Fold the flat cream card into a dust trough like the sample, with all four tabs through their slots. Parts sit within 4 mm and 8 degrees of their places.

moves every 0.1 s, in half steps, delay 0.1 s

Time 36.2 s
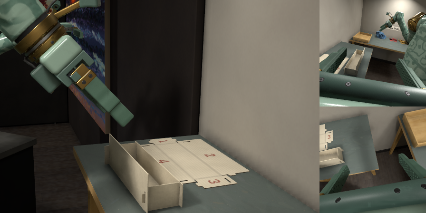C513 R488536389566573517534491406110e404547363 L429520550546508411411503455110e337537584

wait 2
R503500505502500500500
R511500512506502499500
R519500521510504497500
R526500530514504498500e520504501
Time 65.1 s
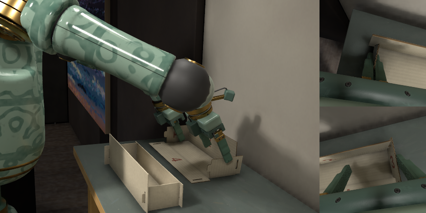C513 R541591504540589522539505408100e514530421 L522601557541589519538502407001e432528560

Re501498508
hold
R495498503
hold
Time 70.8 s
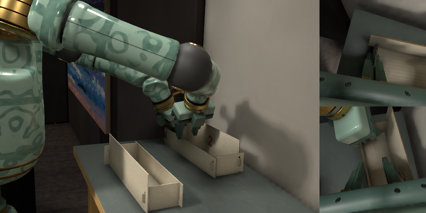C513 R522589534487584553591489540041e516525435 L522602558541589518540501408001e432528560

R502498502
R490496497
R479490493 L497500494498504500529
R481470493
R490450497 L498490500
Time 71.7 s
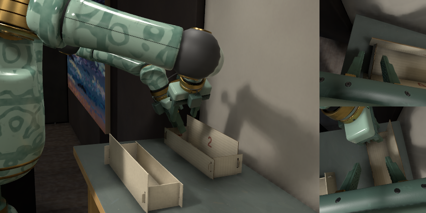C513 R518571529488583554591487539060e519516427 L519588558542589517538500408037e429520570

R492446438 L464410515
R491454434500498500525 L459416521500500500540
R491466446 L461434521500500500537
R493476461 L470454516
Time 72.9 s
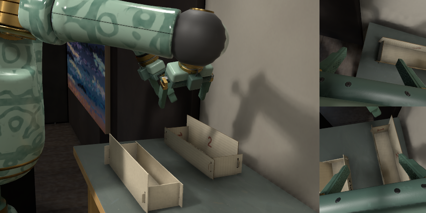C513 R517559513487583554591488540110e518509411 L509567563542589517538500408110e420507583

hold
hold
hold
hold
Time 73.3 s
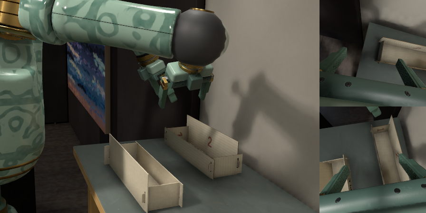C513 R517559513487583554591488540110e518509411 L509567563542589517538500408110e420507583

done
